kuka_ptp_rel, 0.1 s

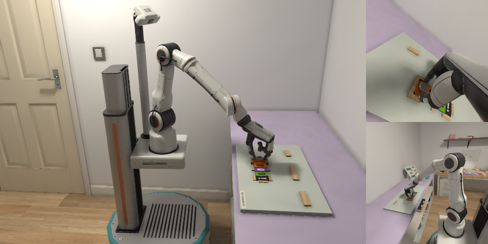R joints 35 5 118 32 35 -73, 552 -236 57, 0 0 -100, 100 -3 0, 18, tips 21 39 177, 23 94 178, 10 63 99, -14 59 88, -31 57 79. Torso joints 352. Base. Camera 324 -1571 770, -9 92 -37, 100 8 -3

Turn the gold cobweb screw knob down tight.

GRIP(13.3)
SET_thumb({thumb_x -7.2, thumb_y 4.0, thumb_z 0.0})
SET_index({index_x 6.2, index_y -3.6, index_z 0.1})
